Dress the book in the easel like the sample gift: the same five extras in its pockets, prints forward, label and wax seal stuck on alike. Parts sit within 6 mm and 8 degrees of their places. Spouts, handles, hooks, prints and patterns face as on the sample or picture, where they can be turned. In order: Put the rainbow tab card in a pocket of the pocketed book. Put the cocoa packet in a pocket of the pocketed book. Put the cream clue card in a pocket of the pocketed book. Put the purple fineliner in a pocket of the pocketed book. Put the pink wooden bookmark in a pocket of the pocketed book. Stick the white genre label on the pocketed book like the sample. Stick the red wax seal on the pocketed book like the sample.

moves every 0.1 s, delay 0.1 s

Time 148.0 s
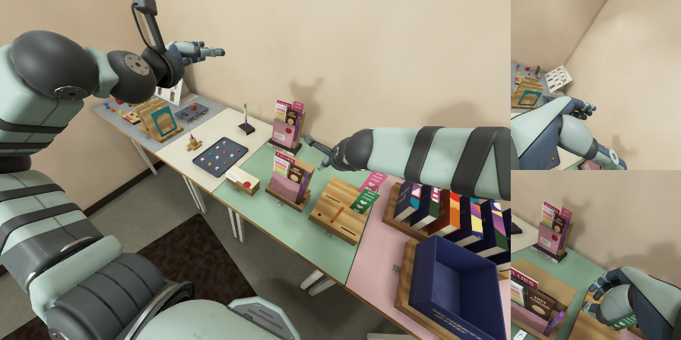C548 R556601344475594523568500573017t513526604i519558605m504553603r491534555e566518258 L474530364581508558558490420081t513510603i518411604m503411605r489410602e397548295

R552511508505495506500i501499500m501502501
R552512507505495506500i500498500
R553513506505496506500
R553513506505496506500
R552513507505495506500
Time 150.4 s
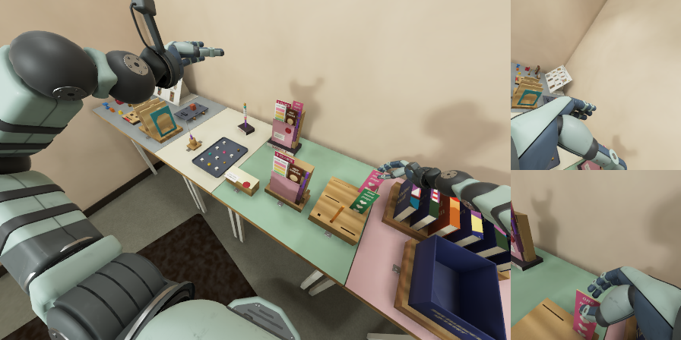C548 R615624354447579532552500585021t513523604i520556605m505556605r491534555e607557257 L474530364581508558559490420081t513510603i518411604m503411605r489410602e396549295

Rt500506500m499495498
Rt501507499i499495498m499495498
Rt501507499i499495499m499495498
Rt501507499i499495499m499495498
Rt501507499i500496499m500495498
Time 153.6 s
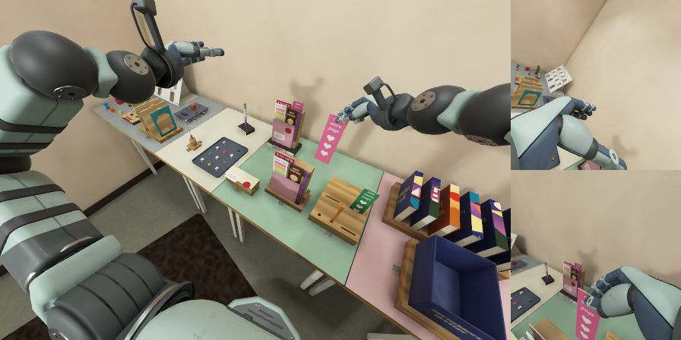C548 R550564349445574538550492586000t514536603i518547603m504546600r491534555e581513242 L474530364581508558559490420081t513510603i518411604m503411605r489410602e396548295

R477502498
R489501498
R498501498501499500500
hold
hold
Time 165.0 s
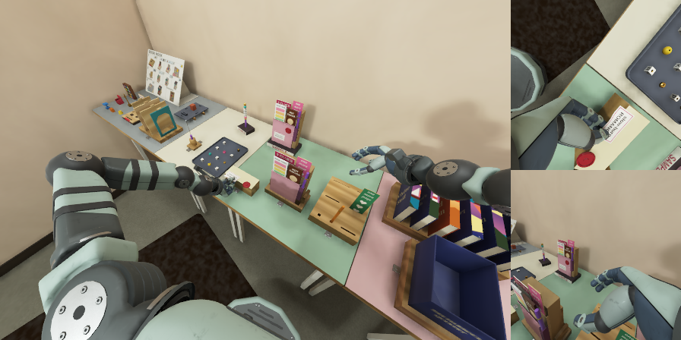C548 R569589334443575534547496588050t512508604i520570605m505571605r491534555e599523234 L474653367557526578515403521000t513468604i520457606m505458605r491466555e404572310

Lr500500498
Lr500500498
Lr500500498
Lr500500498
Lr500500498
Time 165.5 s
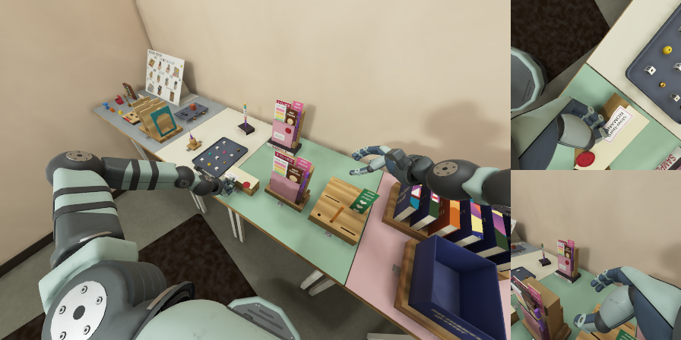C548 R569589334443575534547496588050t512508604i520570605m505571605r491534555e599523234 L474653367557525578515403521000t513467604i520458605m506459605r491466551e404572310

hold
L499501498t501484493r500499498
hold
hold
Lr500499499
L500501499
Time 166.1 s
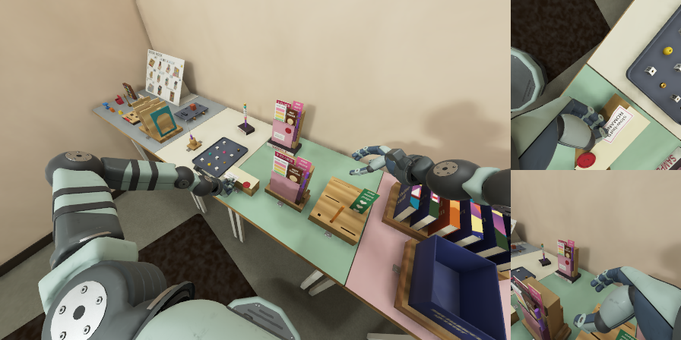C548 R569589334443575534547496588050t512508604i520570605m505571605r491534555e599523234 L474653367557526578515403521000t513466604i520458605m506459605r491465548e404572310

hold
L501498499
L501495500
L501493500
L502493500
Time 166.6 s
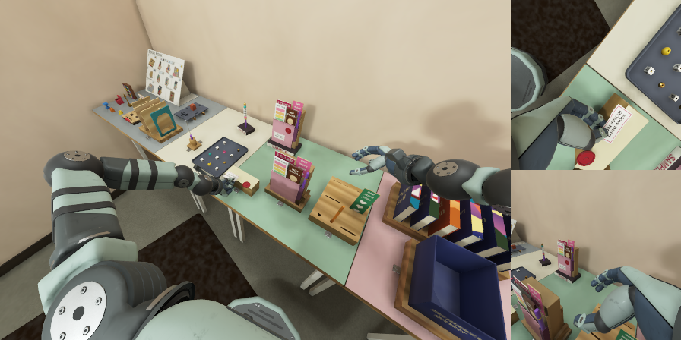C548 R569589334443575534547496588050t512508604i520570605m505571605r491534555e599523234 L474652367557526578515403521000t513466604i521457605m506459605r491465548e404572310

L502494500
L501494500
L499494500
L498494500
L498494500
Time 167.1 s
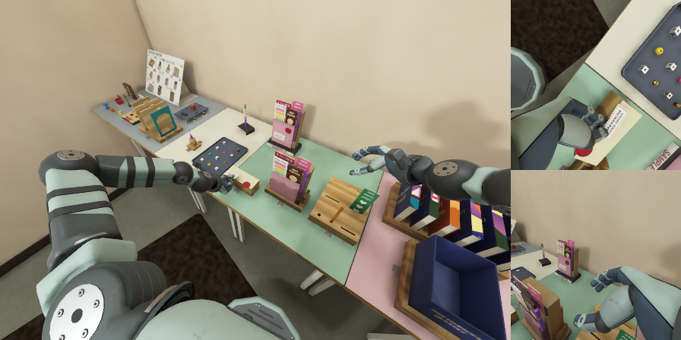C548 R569589334443575534547496588050t512508604i520570605m505571605r491534555e599523234 L474648368557526578515403521000t513466604i521457605m506459605r491465548e403570309

L499495500
L500497500
hold
hold
L509497490501500500500t501486494m498507496r500499499
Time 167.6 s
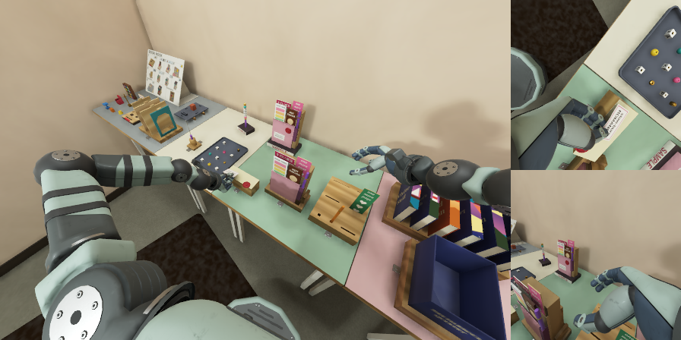C548 R569589334443575534547496588050t512508604i520570605m505571605r491534555e599523234 L474646368557526578515403521000t513466604i521457605m506459605r491465548e402570308

L519495481503500499500t501487495i498506497m498506497
L530496476505500498500t500488495
L538499473506500497500t501489496i498505498m500505497
L543501472506501497500t500494498i498503499m500503499
L545503473506501497500e538505525
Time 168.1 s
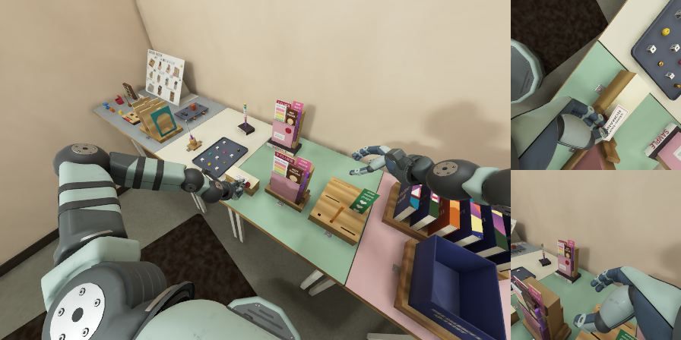C548 R569589334443575534547496588050t512508604i520570605m505571605r491534555e599523234 L491644356558516580511401512000t513467604i520457605m505459605r491464547e412570316

L544503475506500498500i499504499e543509523
R500501498 L542504478506500498500m500504498e547509521
L541505482506500497500
L539504486505500497500
L532504489504500498500
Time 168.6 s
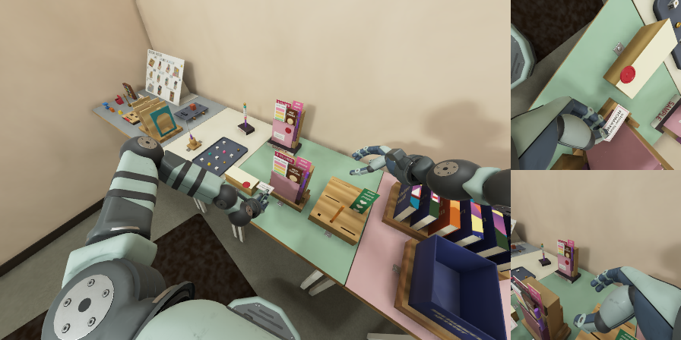C548 R569589333443575534547496588050t512508604i520570605m505571605r491534555e598523234 L514645345559505581506400501000t513467604i520457605m506459605r491464547e437575326

L523503492503500499500
L511502496t500492497
hold
hold
Lt500491497m499505498
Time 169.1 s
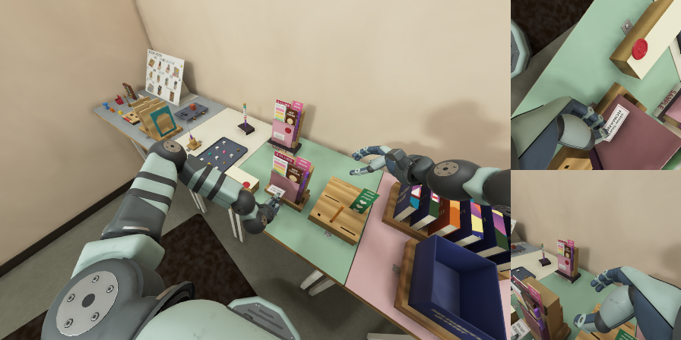C548 R569589333443575534547496588050t512508604i520570605m505571605r491534555e598523234 L520646343559502581505400499000t513467604i520457605m506459605r491464547e444579327

Li498504498
L499502500
L499502501i499505498m499504497
hold
hold
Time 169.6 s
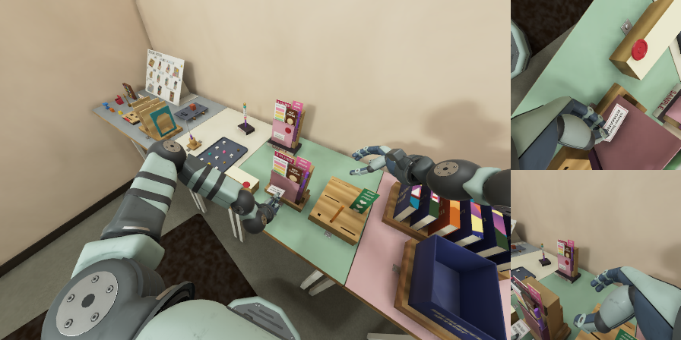C548 R569589333443575534547496588050t512508604i520570605m505571605r491534555e598523234 L520646344559502581506400499000t513467604i520457605m505459605r491464547e444578327

Li499504498
hold
L500502500503500500500
L501505502507499501500
L501508503508499502500
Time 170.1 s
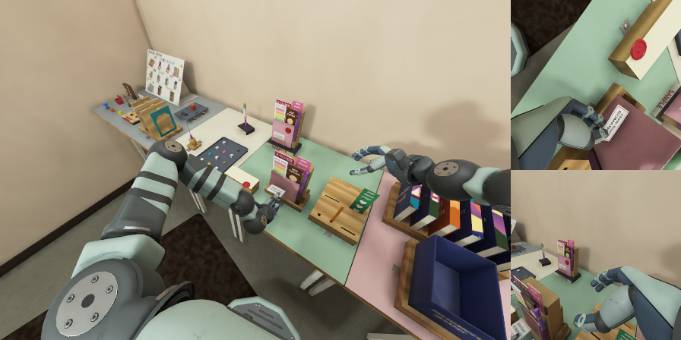C548 R569589333443575534547496588050t512508604i520570605m505571605r491534555e598523234 L520646344558500581506400496000t512467604i520457605m505459605r491464547e445578328

L502510503508499502500
L503510504506499500500t500493498m500504499
L502510504502500499500t500494498i499503499m500503499
L502510503499502498500
L502510503498503498500
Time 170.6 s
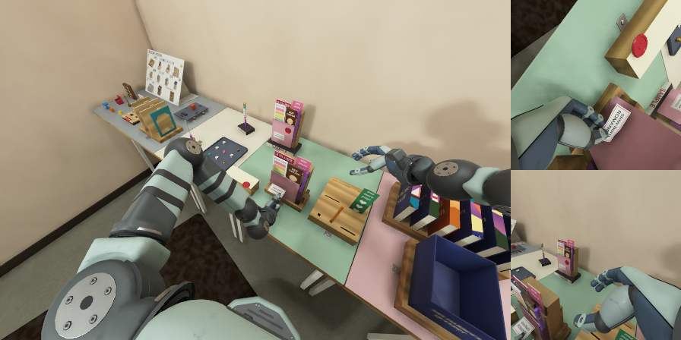C548 R569589333443575534547496588050t512508604i520570605m505571605r491534555e598523234 L522651346558493581507401486000t512467604i520457605m505459605r491464547e455577328

L502508505498503498500
L503507506497502498500
L504505506497501499500
L504504506
L502502504
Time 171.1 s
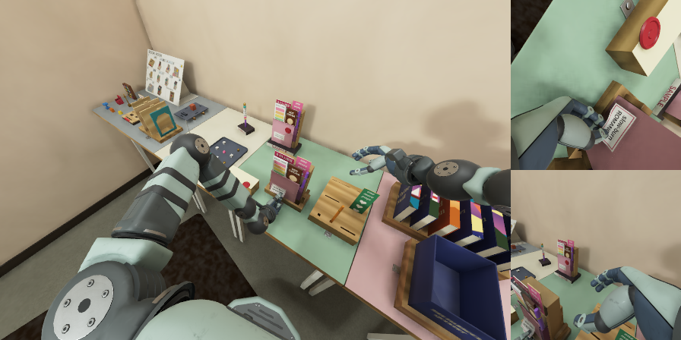C548 R569589333443575534547496588050t512508604i520570605m505571605r491534555e598523234 L524654349560495579503400491000t512467604i520457605m505459605r491464547e460574328

L500501502500501500500
hold
hold
hold
hold
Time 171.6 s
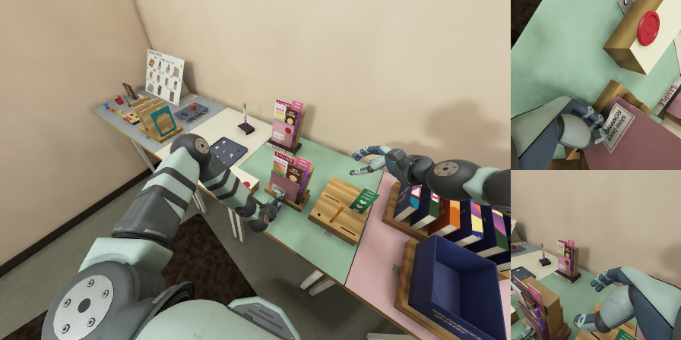C548 R569589333443575534547496588050t512508604i520570605m505571605r491534555e598523234 L524655351561495579503400491000t512467604i520457605m505459605r491464547e460574328

hold
L500501498
hold
hold
hold
L500501501501500500500
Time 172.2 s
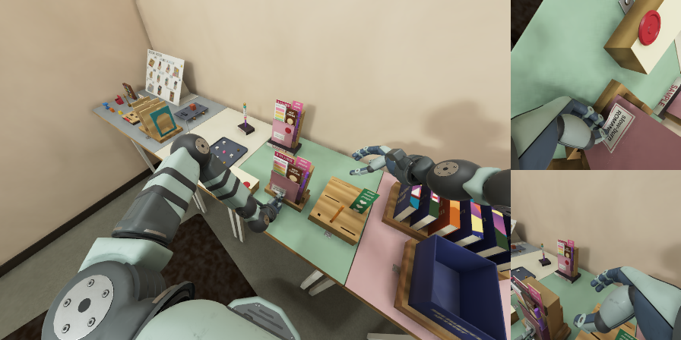C548 R569589333443575534547496588050t512508604i520570605m505571605r491534555e598523234 L525655350561495579503400491000t512467604i520457605m505459605r491464547e460574328

L501500502501500501500
L502500503500500502500t500495498r500501501
L501500503499500502500
L500500502498500502500i499502499
L501499502497500503500t500494498m500503498
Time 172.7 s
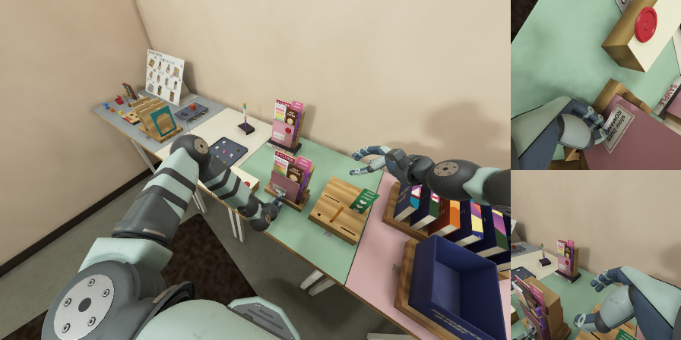C548 R569589333443575534547496588050t512508604i520570605m505571605r491534555e598523234 L525655351561496579506401491000t512467604i520457605m505459605r491464547e459574328

L501499501494499505500t500493498i499503499m500504498
L501498501490499507500t500492498i499504499
L500498501489499508500t500493498r500499499
L501498502489498509500m500505497
L501498502490498509500i499505498
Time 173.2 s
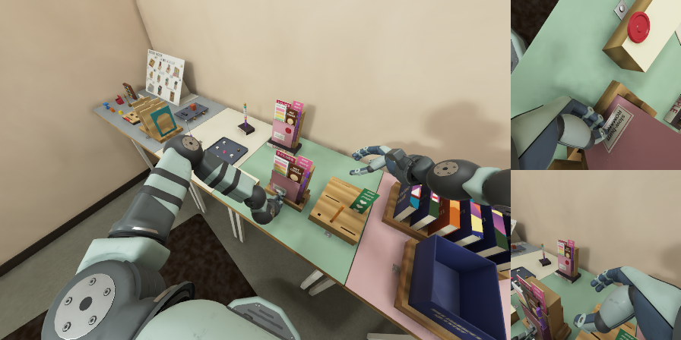C548 R569589334443575534547496588050t512508604i520570605m505571605r491534555e599523234 L526654351560513579516401504000t512467604i520457605m505458606r491464547e455575328

L501498502491498507500
L501499502494498504500
hold
L500501502
hold
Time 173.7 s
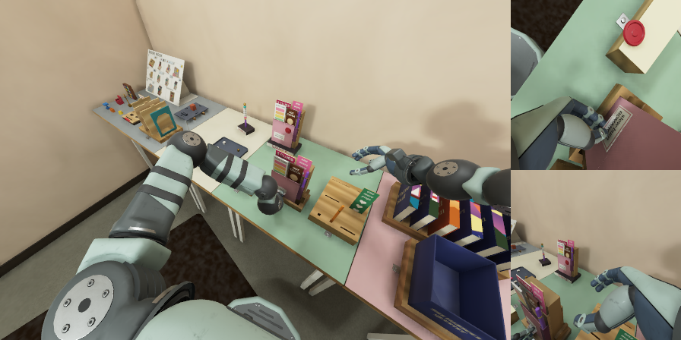C548 R569589334443575534547496588050t512508604i520570605m505571605r491534555e598523234 L525653351556529578525405517000t513466604i521457605m506458606r491464547e458572328

Lt499501500i500498500m501498500
Lt500502500
Lt499503500i500498500m501498500
Lt499504500i500498500m501498500
Lt499505501i500498500
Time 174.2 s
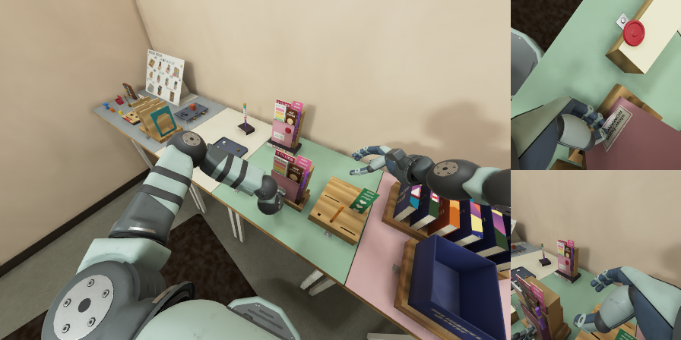C548 R569589334443575534547496588050t512508604i520570605m505571605r491534555e598523234 L525653351556529578525405517000t513467603i521454606m507456606r491464547e458572328

Li500498500m500498500
Lt499503502i500498500m500498500
hold
hold
hold
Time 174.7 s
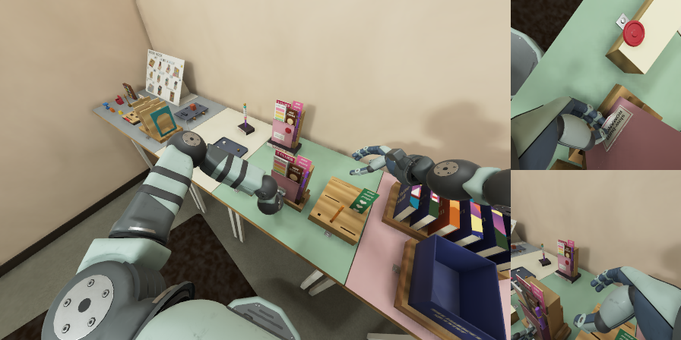C548 R569589334443575534547496588050t512508604i520570605m505571605r491534555e599523234 L525653351556529578525405517002t513466603i521450606m507454606r491464547e458572328

L499502498503500498500
L496502495505500496500i501498500m500498500
L494501493505501496500
L494500492505501497500m500498500
L495501494503500498500i501498500m500498500
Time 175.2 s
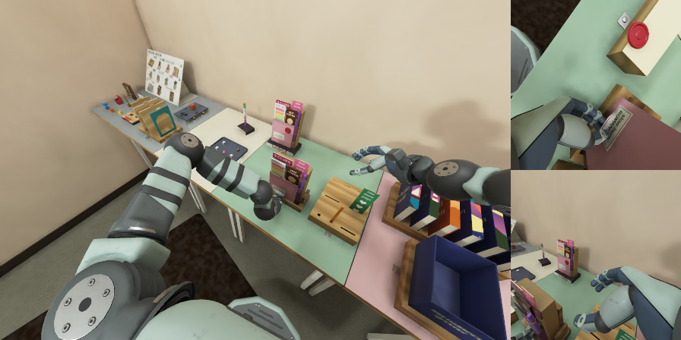C548 R569589333443575534547496588050t512508604i520570605m505571605r491534555e598523233 L524653349557521579521403511006t512469604i522449606m507452606r491464547e456573327

L497501496i501498500m500498500
Li500497500m500498500
Lm499498500
Li499498500m499498500
Li499498500m499498500
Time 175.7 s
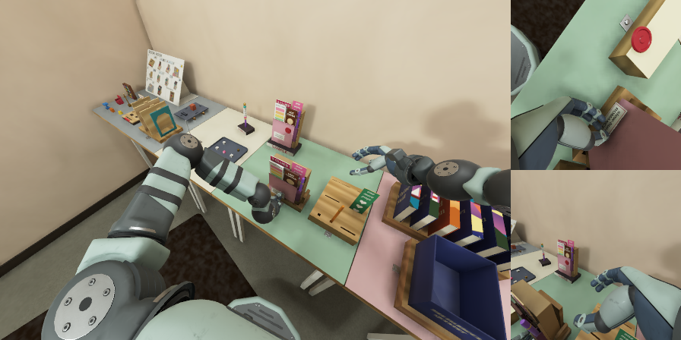C548 R569589333443575534547496588050t512508604i520570605m505571605r491534555e598523234 L523653348558519580520402509010t512470605i522445606m507449606r491464547e455574328

Li499498500m499498500
Li499498500m499498500
Li499498500m499498500
R491501501 Li499498500m499498500
R481502505 Li499498500m499498500
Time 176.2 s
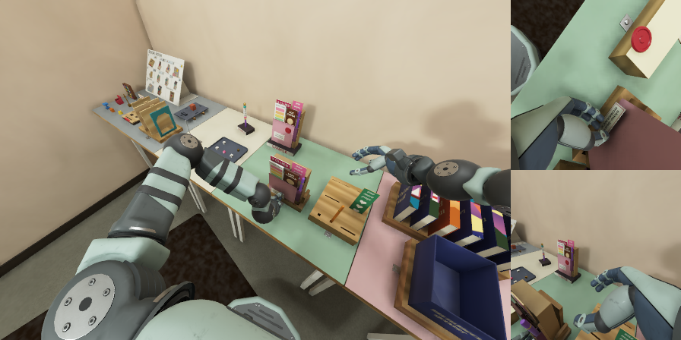C548 R569589334443575534547496588050t512508604i520570605m505571605r491534555e598523234 L523653348558519579520402509013t512470605i520442606m505446607r491464547e455574328

R470502510 Li499498500m499498500
R460502513 Li499498500m499498500
R456503513 Lm499498500
R457504513 Li499499500m499498500
R462509512 Lm499498500
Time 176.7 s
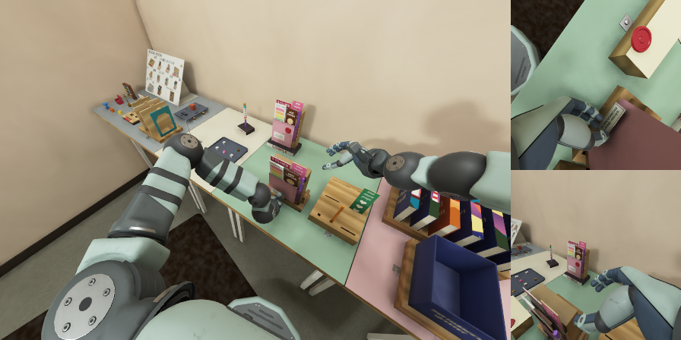C548 R550590340444575534547495588050t512508604i520570605m505571605r491534555e589520244 L523653348558519579520402509016t512470605i519439606m504443607r491464547e456574328

R469515510 Lm500498500
R479520509500500501500 Lm500498500
R487523507 Lm500498500
R495519506 Lm500498499
R501511507
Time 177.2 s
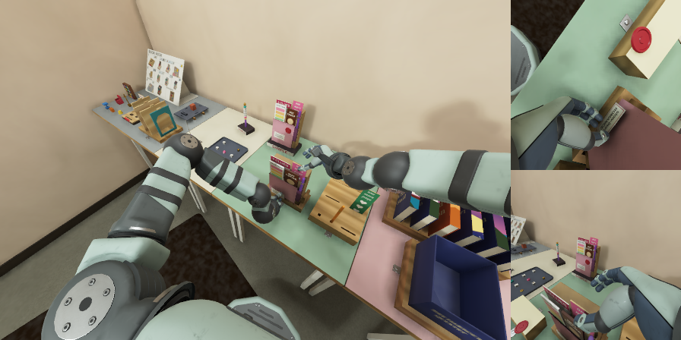C548 R538600346443575533547496588050t512508604i520570605m505571605r491534555e579523256 L523653348558519579520402509018t512470605i518439606m503439607r491464547e456574328

R505505507
R506502507 Li499500500
R506500506
R505500506
R505500506
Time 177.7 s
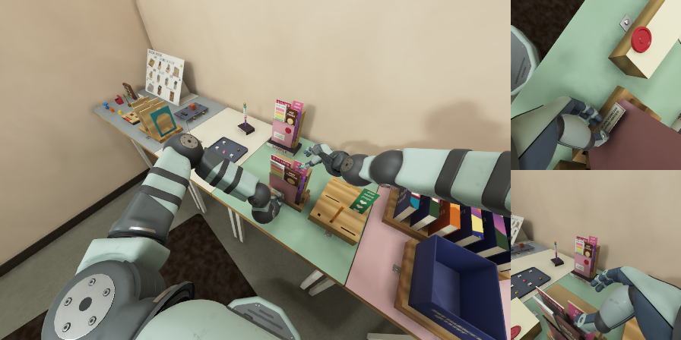C548 R540601350443575534547496588050t512508604i520570605m505571605r491534555e579526260 L523653348558519579520402509019t512470605i517439606m503438606r491464547e456574328

R505500506
R505501506
R505501506
R504500503
hold
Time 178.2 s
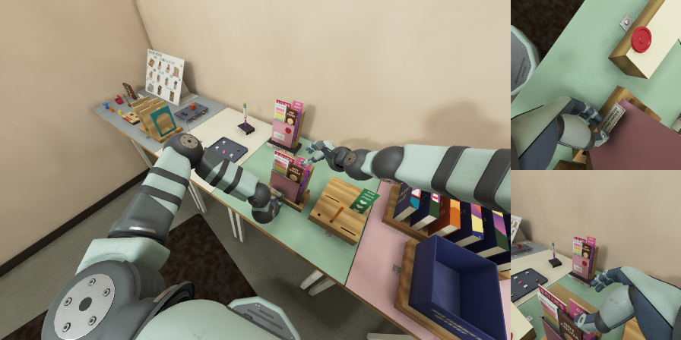C548 R543601354443575534547496588050t512508604i520570605m505571605r491534555e580528261 L523653348558519579520402509019t512470605i517439606m503438606r491464547e455574328

hold
hold
R500501499
hold
hold
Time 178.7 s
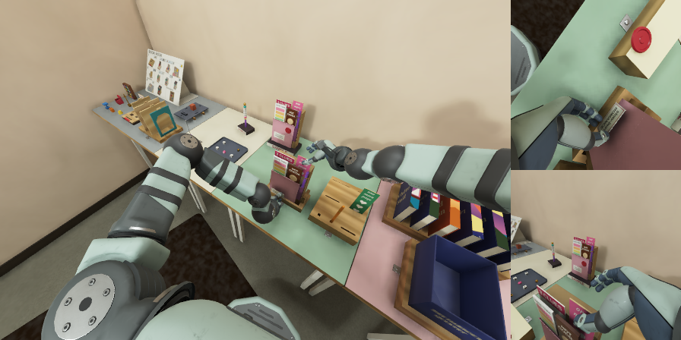C548 R543601354443575534547496588050t512508604i520570605m505571605r491534555e580528261 L523653348558519579520402509019t512470605i517439606m503438606r491464547e456574328

Li501502500m500502500r500500502
hold
Li501502500
Li500502500m500502500r499500502
Li500502500
Li500502500m500502500r499500502
Li500502500m500502500r500500502
Li500502500r500500502
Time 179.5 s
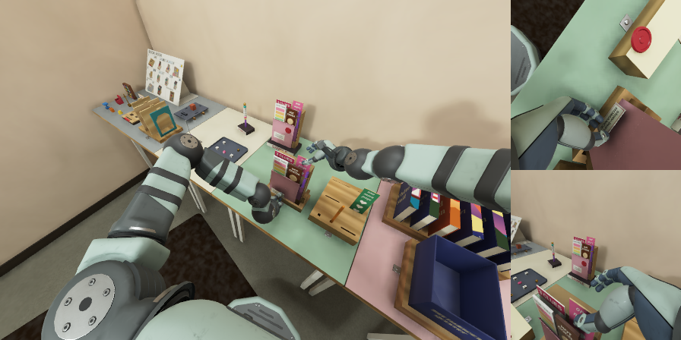C548 R543601354443575534547496588050t512508604i520570605m505571605r491534555e580528261 L523653348558519579520402509014t512470605i518444606m503443606r490464551e455574328

Li500502500m500502500r500500502
Li500502500m500502500r500500502
Li500502500m500502500r500500502
Li500502500m500502500r500500502
Li500502500m500502500r500500502
Li500502500m500502500r500500502
Li500502500m500502500r500500502
L501500499i500502500m500502500r500500502
Li500502500m500502500r500500502
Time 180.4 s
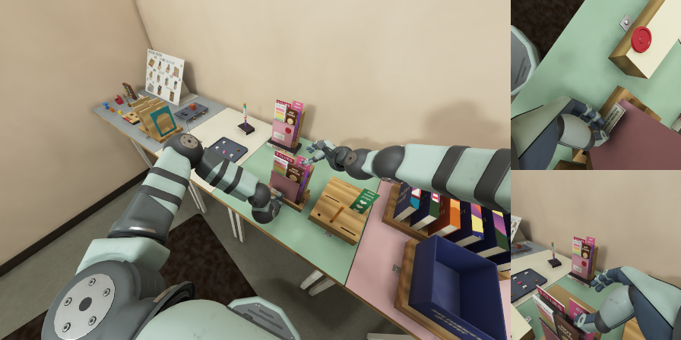C548 R543601354443575534547496588050t512508604i520570605m505571605r491534555e580528261 L523653348558519579519402509009t512470605i518449606m503448606r490464556e456574328

Li499503500m500502500r500500502
Lm500502500r500500502
Li500502499m500503500r500500502
L498501500500500499500r500500502
L496501501498500498500r500499502
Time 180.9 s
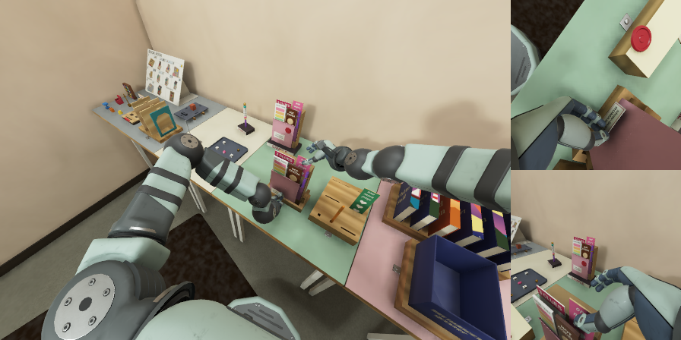C548 R543601354443575534547496588050t512508604i520570605m505571605r491534555e580528261 L523653348558519579519402509006t512470605i518452605m503451606r490464559e456574328

L495500502497499497500r500499502
L495500503498499496500r500499502
L495501503498500496500r500499502
L494500503498500496500r500499502
L496500502498500497500r500499502
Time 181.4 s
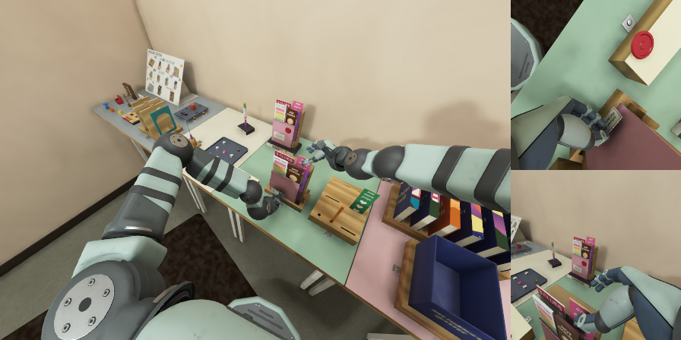C548 R543601354443575534547496588050t512508604i520570605m505571605r491534555e580528261 L521653350558519579513402514005t512470605i518452605m503452606r490463562e449574328

Lr500499502
L500500500r500499502
Lr500499502
Lr500499502
Lt500503500r501502500
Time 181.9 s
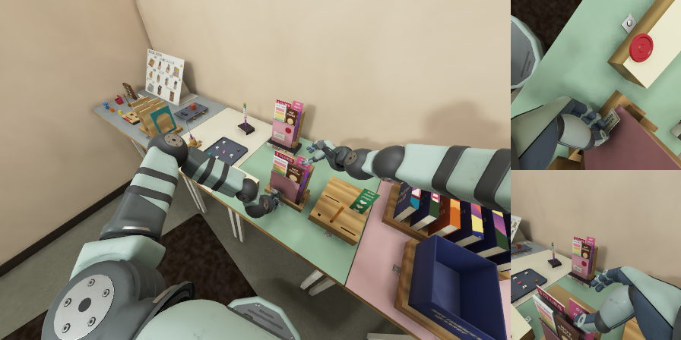C548 R543601354443575534547496588050t512508604i520570605m505571605r491534555e580528261 L520653351558519579511402515005t512470605i518452605m503452606r490461566e446573328

Lr500499502
Lt500503500r500499502
Lt500504500
Lt500504500r500499502
Lt500505500r500499502
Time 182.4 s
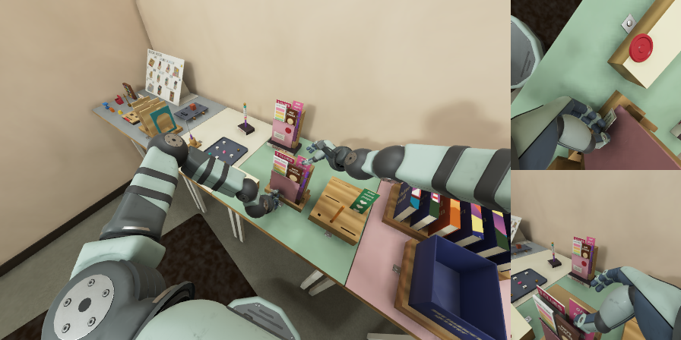C548 R543601354443575534547496588050t512508604i520570605m505571605r491534555e580528261 L520653351558519579511402515010t512474605i518452605m503452606r490460568e447573328

Lt500504500r500499502
Lr500499502
Lr500499502
Lr500498502
Lr500498502
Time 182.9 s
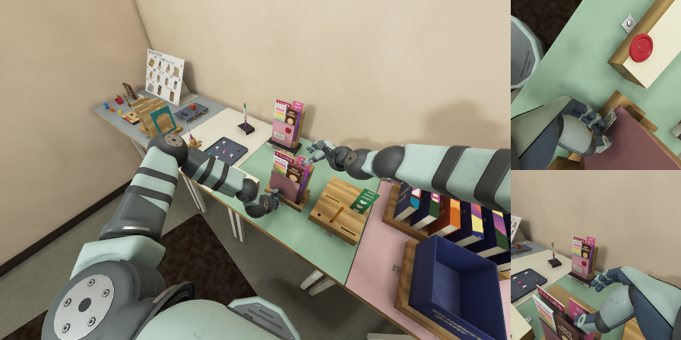C548 R543601354443575534547496588050t512508604i520570605m505571605r491534555e580528261 L520653351558519579511402515014t512479605i518452605m503452606r490459571e447573328

Lr499498502
Lr499498502
Lr499498502
L500501499498500501500r499498502
L500500499496500503500
